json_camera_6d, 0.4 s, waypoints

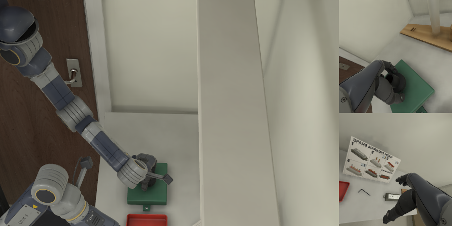R -151 307 1351, -3 61 79, 91 35 -24, 96, tips 15 -12 123, 21 106 124, 4 106 125, -13 107 122, -28 104 102. L -72 214 1866, -2 60 80, -23 77 -59, 62, tips 15 -8 124, 24 -85 125, 6 -85 125, -10 -40 66, -22 -39 59. Base. Camera 1664, 2 -61 -79
{"right": {"position": [-0.151, 0.307, 1.351], "rotation": [0.419, -0.714, 0.561, 0.908, 0.347, -0.236], "gripper": 0.096, "thumb": [0.015, -0.012, 0.123], "index": [0.021, 0.106, 0.124], "middle": [0.004, 0.106, 0.125], "ring": [-0.013, 0.107, 0.122], "little": [-0.028, 0.104, 0.102]}, "left": {"position": [-0.072, 0.214, 1.866], "rotation": [0.973, 0.196, -0.125, -0.232, 0.773, -0.590], "gripper": 0.062, "thumb": [0.015, -0.008, 0.124], "index": [0.024, -0.085, 0.125], "middle": [0.006, -0.085, 0.125], "ring": [-0.010, -0.040, 0.066], "little": [-0.022, -0.039, 0.059]}, "base": [0.000, 0.000, 0.000]}

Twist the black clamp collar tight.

{"right": {"position": [-0.151, 0.307, 1.351], "rotation": [0.419, -0.714, 0.561, 0.908, 0.346, -0.237], "gripper": 0.096, "thumb": [0.015, -0.012, 0.123], "index": [0.021, 0.106, 0.124], "middle": [0.004, 0.106, 0.125], "ring": [-0.013, 0.107, 0.122], "little": [-0.028, 0.104, 0.102]}, "left": {"position": [-0.071, 0.215, 1.866], "rotation": [0.972, 0.201, -0.125, -0.235, 0.773, -0.590], "gripper": 0.050, "thumb": [0.015, -0.014, 0.124], "index": [0.024, -0.079, 0.125], "middle": [0.006, -0.079, 0.125], "ring": [-0.010, -0.040, 0.065], "little": [-0.021, -0.039, 0.060]}, "base": [0.000, 0.000, 0.000]}
